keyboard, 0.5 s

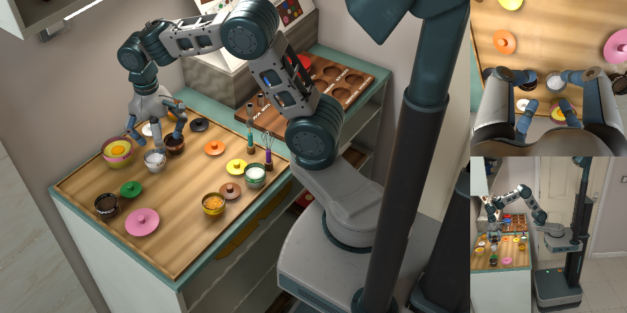R -265 903 963, 1 100 -1, -98 0 -21, 68, tips 0 -44 157, 43 0 157, 0 43 157, -43 0 157. Base. Camera 1838, -5 72 70, 100 7 0

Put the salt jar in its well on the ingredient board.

> a16 f17 s6
